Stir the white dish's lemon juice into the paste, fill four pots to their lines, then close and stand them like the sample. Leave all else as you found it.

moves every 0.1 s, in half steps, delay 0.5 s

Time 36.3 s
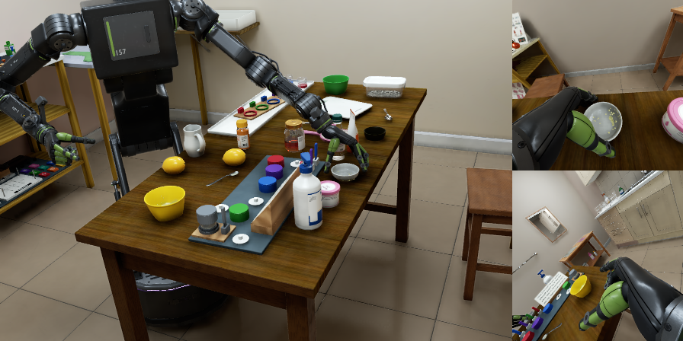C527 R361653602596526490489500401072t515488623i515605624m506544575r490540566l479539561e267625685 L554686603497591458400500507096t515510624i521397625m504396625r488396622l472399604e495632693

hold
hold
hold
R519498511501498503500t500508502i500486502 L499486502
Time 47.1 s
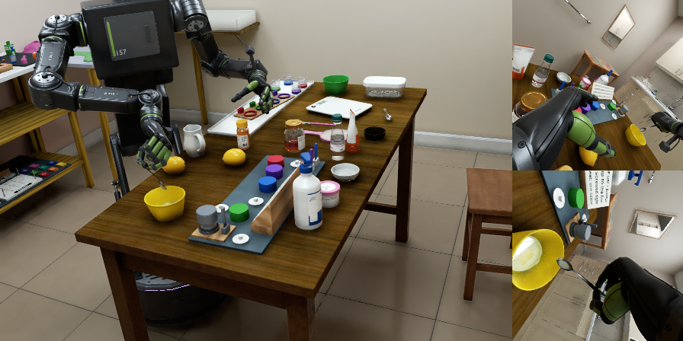C527 R415652557452552429583501445000t518536606i519554608m506544568r490541560l479539555e343608607 L483646657443526422419500559096t515510624i521397625m504396625r488396622l472399604e447642770

R492542502
R492542502
R494536503
R497528501e504508505
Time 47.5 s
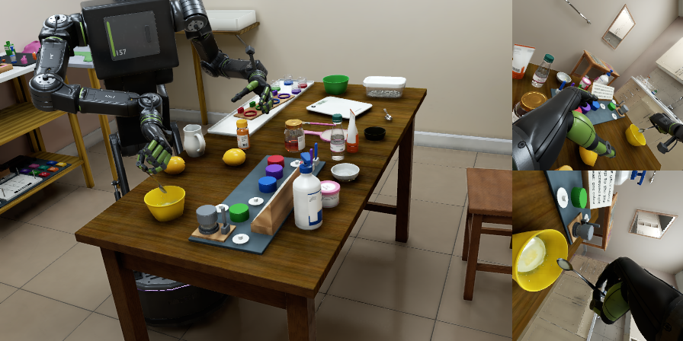C527 R414655557452552429583501444000t518536606i519554608m506544568r490541560l479539555e343610608 L483646657443526422419500559096t515510624i521397625m504396625r488396622l472399604e447642770

R512520491
R525512485
R517506510
R498500540
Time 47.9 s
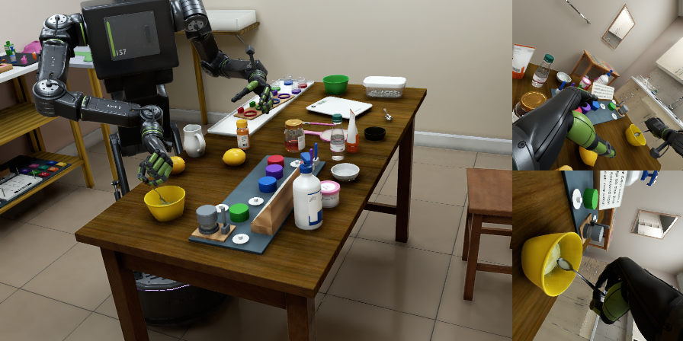C527 R413665558452553429583501444000t518536606i519554608m506544568r490541560l479539555e343615610 L483646657443526422419500559096t515510624i521397625m504396625r488396622l472399604e447642770

R469498538
R449498512
R456498479
R479498456e488486493
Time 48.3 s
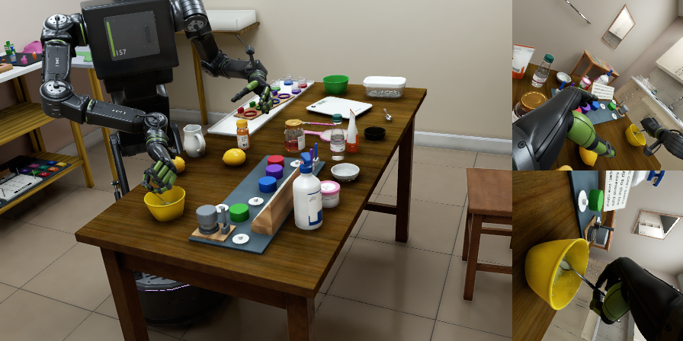C527 R416669556452552430583501444000t518536606i519554608m506544568r490541560l479539555e347616611 L483646657443526422419500559096t515510624i521397625m504396625r488396622l472399604e447642770

R513498457e523488497
R538498474e542496503
R546498508e542504508
R533496535e526506508
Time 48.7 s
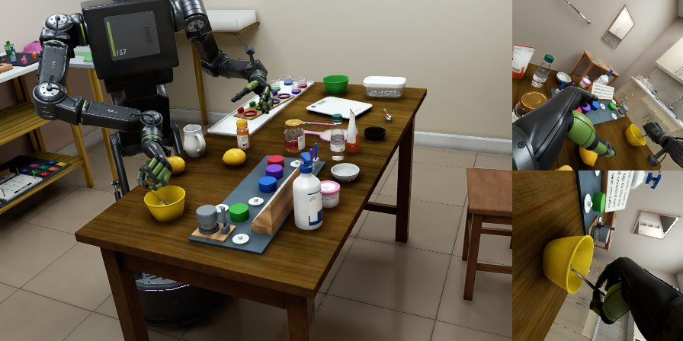C527 R410669561453553429583501445000t518536606i519554608m506544568r490541560l479539555e342618611 L483646657443526422419500559096t515510624i521397625m504396625r488396622l472399604e447642770

R498498547e495506501
R468498539
R451500509
R455498478
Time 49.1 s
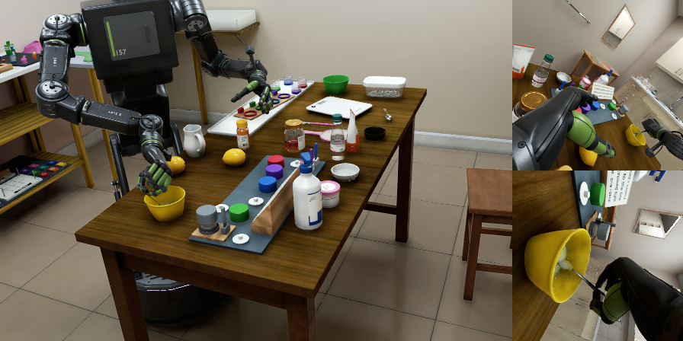C527 R414669554452553430583501444000t518536606i519554608m506544568r490541560l479539555e345616611 L483646657443526422419500559096t515510624i521397625m504396625r488396622l472399604e447642770

R482498459
R513498457
R538498478
R547498506
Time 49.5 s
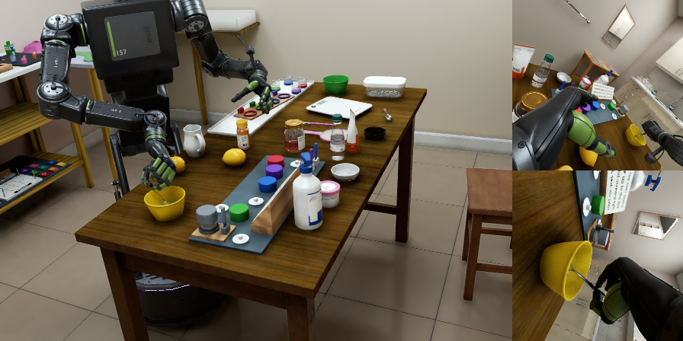C527 R413669562453553429583500445000t518536606i519554608m506544568r490541560l479539555e345617611 L483646657443526422419500559096t515510624i521397625m504396625r488396622l472399604e447642770

R531498534e527502506
R500498548e497500501
R467496537
R450498510
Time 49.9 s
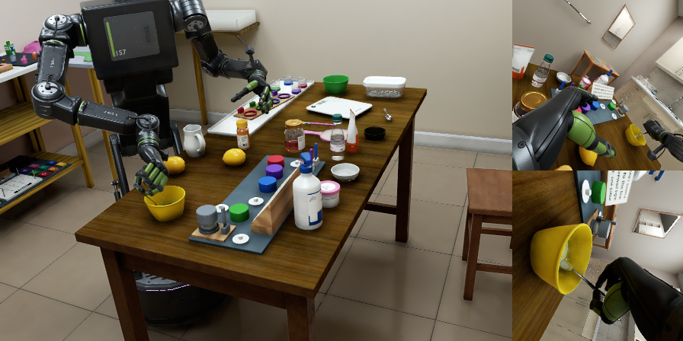C527 R411669554452553430583501444000t518536606i519554608m506544568r490541560l479539555e342616610 L483646657443526422419500559096t515510624i521397625m504396625r488396622l472399604e447642770

R456500479
R478500457
R513496457
R538496474
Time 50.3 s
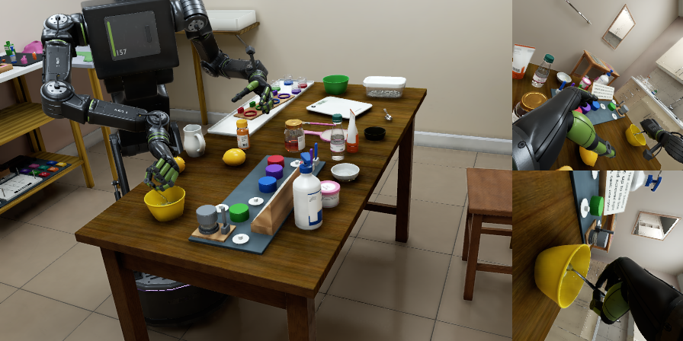C527 R416669560453553429583501445000t518536606i519554608m506544568r490541560l479539555e347617611 L483646657443526422419500559096t515510624i521397625m504396625r488396622l472399604e447642770

R546498508
R533498535
R499498546e496502500
R468498539e469498494
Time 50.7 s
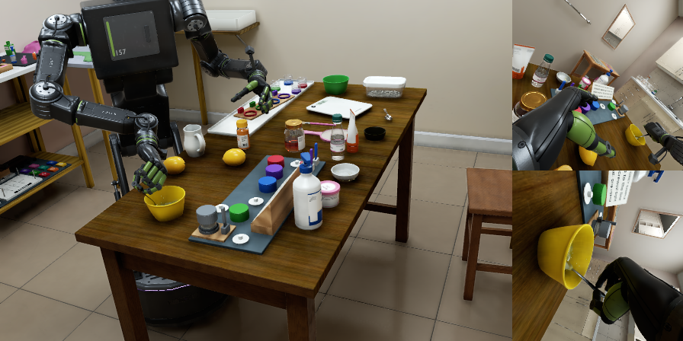C527 R409669556452552429583501444000t518536606i519554608m506544568r490541560l479539555e340616610 L483646657443526422419500559096t515510624i521397625m504396625r488396622l472399604e447642770

R450498510
R454498480
R482498459
R514498455
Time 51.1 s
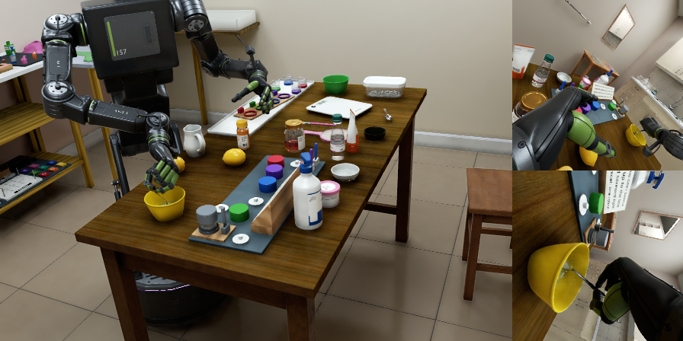C527 R417669557452553430583501444000t518536606i519554608m506544568r490541560l479539555e348617612 L483646657443526422419500559096t515510624i521397625m504396625r488396622l472399604e447642770

R539498476
R547498506
R530498536e525502505
R500498548e497502501
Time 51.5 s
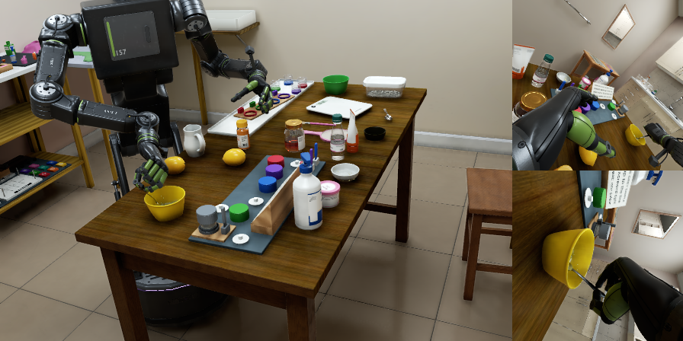C527 R409669560453553429583500445000t518536606i519554608m506544568r490541560l479539555e340616610 L483646657443526422419500559096t515510624i521397625m504396625r488396622l472399604e447642770

R468496535e470502496
R450498510e453498494
R456500479e465494493
R478500457e487492495
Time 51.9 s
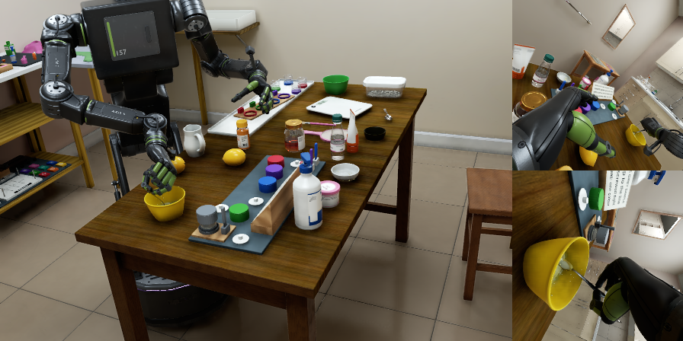C527 R415669555452553430583501444000t518536606i519554608m506544568r490541560l479539555e347617611 L483646657443526422419500559096t515510624i521397625m504396625r488396622l472399604e447642770

R513498457e519494499
R540498475e541498505
R546496508e543502509
R532496537e526506508
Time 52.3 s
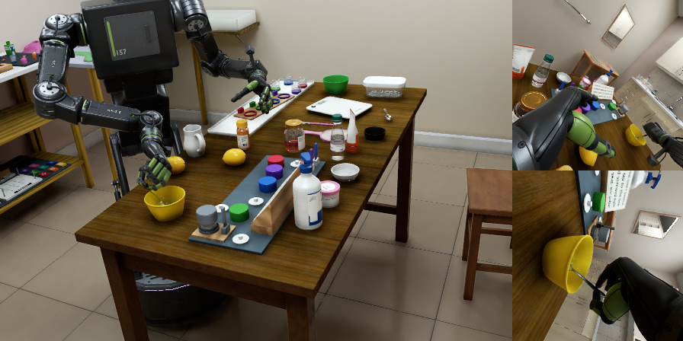C527 R410669561453553429583500445000t518536606i519554608m506544568r490541560l479539555e342617611 L483646657443526422419500559096t515510624i521397625m504396625r488396622l472399604e447642770

R499496546e495506501
R468498539
R451498509
R454500480
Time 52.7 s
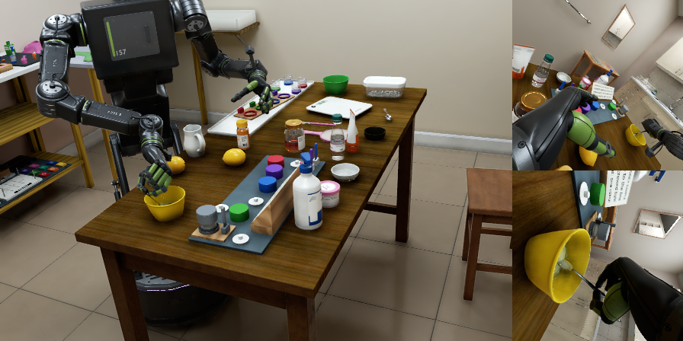C527 R414670554452553430583501444000t518536606i519554608m506544568r490541560l479539555e345616611 L483646657443526422419500559096t515510624i521397625m504396625r488396622l472399604e447642770

R482498459
R514498455
R539498476
R547498506e547498506
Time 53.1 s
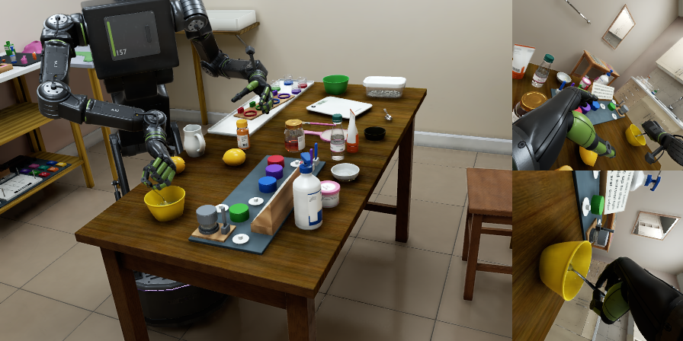C527 R413669562453553429583500445000t518536606i519554608m506544568r490541560l479539555e345617611 L483646657443526422419500559096t515510624i521397625m504396625r488396622l472399604e447642770

R528498535
R500496548
R467498537
R449498512
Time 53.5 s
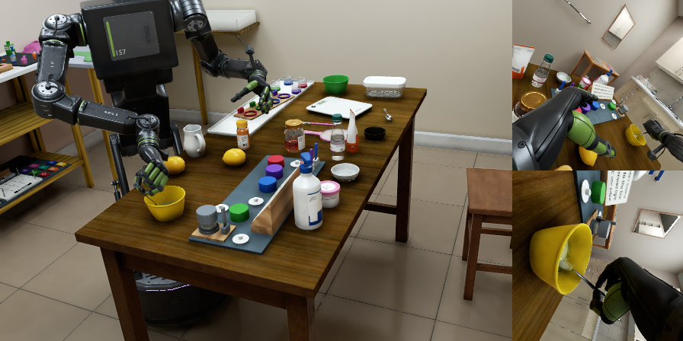C527 R410669555452553429583501444000t518536606i519554608m506544568r490541560l479539555e342616610 L483646657443526422419500559096t515510624i521397625m504396625r488396622l472399604e447642770

R456500479
R481500457
R513498457
R538496474e543494502
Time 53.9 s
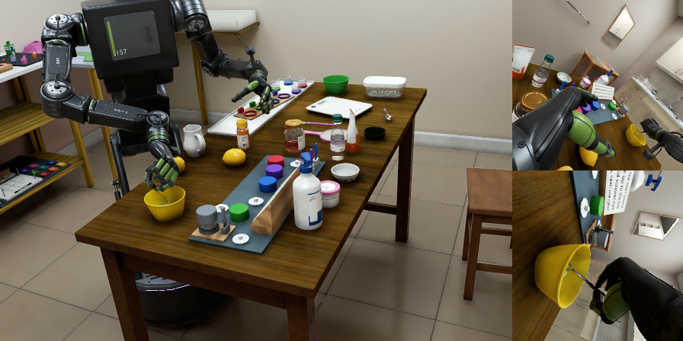C527 R416669561453553429583501445000t518536606i519554608m506544568r490541560l479539555e347617611 L483646657443526422419500559096t515510624i521397625m504396625r488396622l472399604e447642770

R543496509e544498504
R532496537i501496498m500500499l500501499e527504506
R501498547e496506502
R469498538
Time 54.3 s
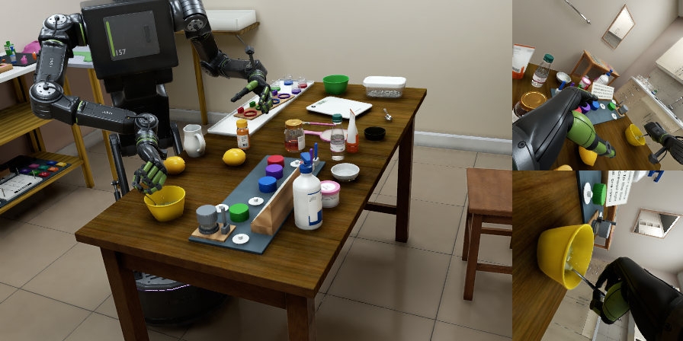C527 R409669556452552429583501444000t518536606i519554608m506544568r490541560l479539555e340616610 L483646657443526422419500559096t515510624i521397625m504396625r488396622l472399604e447642770

R451498509
R454500480
R482500459
R508498454
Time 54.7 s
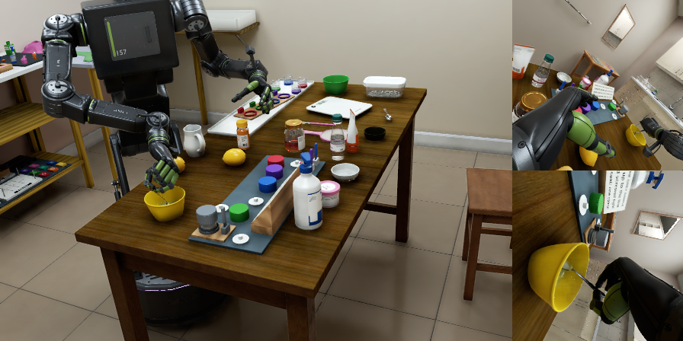C527 R417669559453553429583501445000t518536606i519554608m506544567r490541560l479540554e348616611 L483646657443526422419500559096t515510624i521397625m504396625r488396622l472399604e447642770

R515496470
R506496490
hold
hold
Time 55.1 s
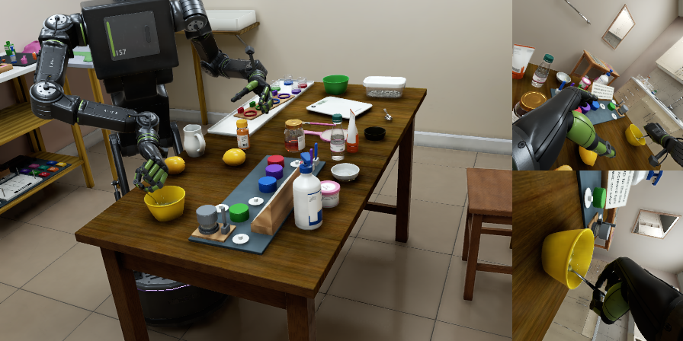C527 R408669559453553429583501444000t518535606i519554608m506544567r490541560l478540554e340616610 L483646657443526422419500559096t515510624i521397625m504396625r488396622l472399604e447642770

hold
hold
R523498509
R543498518e543500506
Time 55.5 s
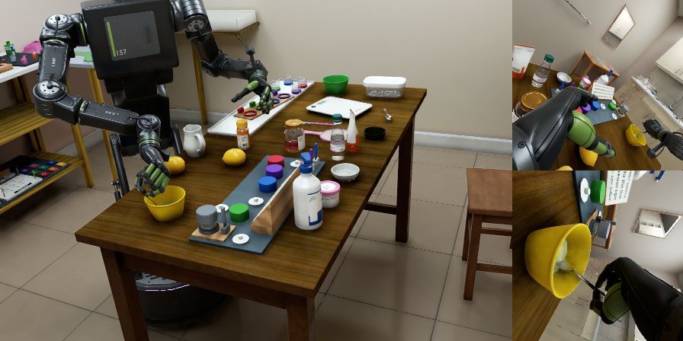C527 R411669553452553430583501444000t518536606i519554608m506544567r490541560l478540554e343616610 L483646657443526422419500559096t515510624i521397625m504396625r488396622l472399604e447642770

R532498537e527502506
R501498547e496504502
R469500538e467504497
R449498512e453498494
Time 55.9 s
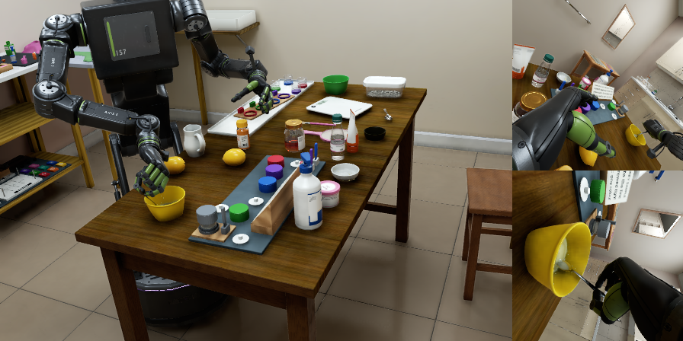C527 R411669553452553429583501444000t518536606i519554608m506544567r490541560l478540554e343616610 L483646657443526422419500559096t515510624i521397625m504396625r488396622l472399604e447642770

R456500479e465494493
R478498457e487490495
R512498459
R540496475
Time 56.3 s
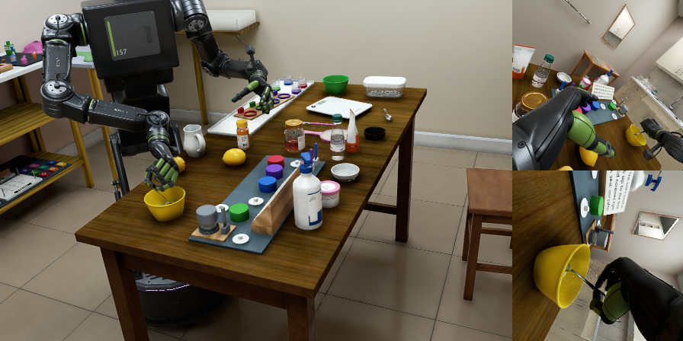C527 R416669561453553429583501445000t518536606i519554608m506544567r490541560l478540554e347616611 L483646657443526422419500559096t515510624i521397625m504396625r488396622l472399604e447642770

R546498508
R531498534
R499498546
R468498539
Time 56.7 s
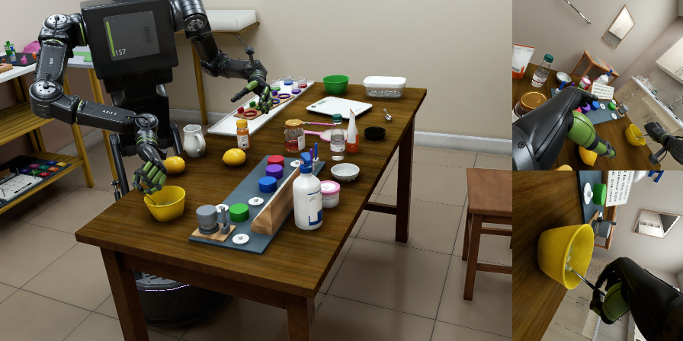C527 R409669556452553430583501444000t518536606i519554608m506544567r490541560l478540554e340616610 L483646657443526422419500559096t515510624i521397625m504396625r488396622l472399604e447642770

R452498511e457494491
R455498478e464488491
R481498457e490490494
R513500454e519494499
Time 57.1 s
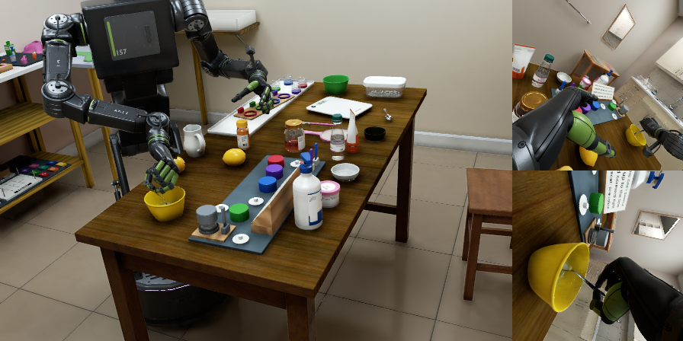C527 R417669558452553429583501444000t518536606i519554608m506544567r490541560l478540554e348616612 L483646657443526422419500559096t515510624i521397625m504396625r488396622l472399604e447642770

R538498478e542498503
R549496507
R530496536
R500498548
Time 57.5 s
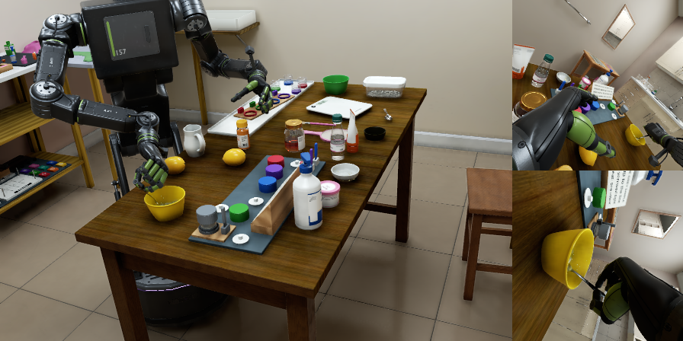C527 R408669558452553429583500444000t518536606i519554608m506544567r490541560l478540554e340616610 L483646657443526422419500559096t515510624i521397625m504396625r488396622l472399604e447642770

R468498535
R450498510
R456500479
R478500457
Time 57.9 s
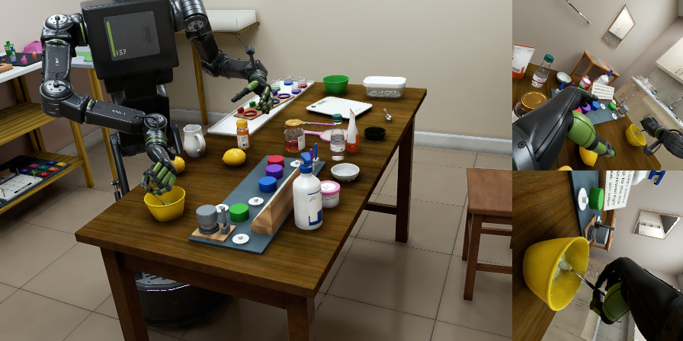C527 R417669556452553430583501444000t518536606i519554608m506544567r490541560l478540554e347615611 L483646657443526422419500559096t515510624i521397625m504396625r488396622l472399604e447642770

R513498457e520490498
R540498475e545492503
R546496508
R532496537
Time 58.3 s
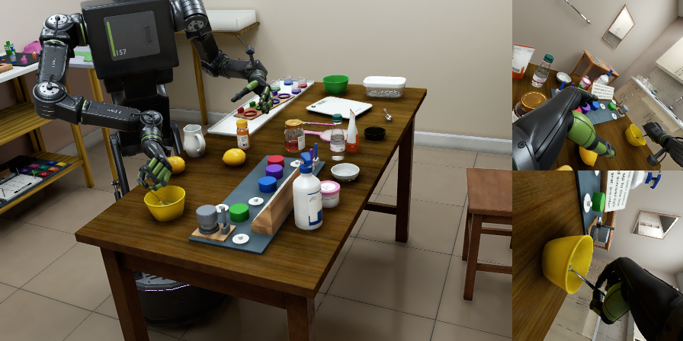C527 R410669561453553429583500445000t518536606i519554608m506544567r490541560l479540554e342617611 L483646657443526422419500559096t515510624i521397625m504396625r488396622l472399604e447642770

R498498547
R468498539
R451498509
R455498478
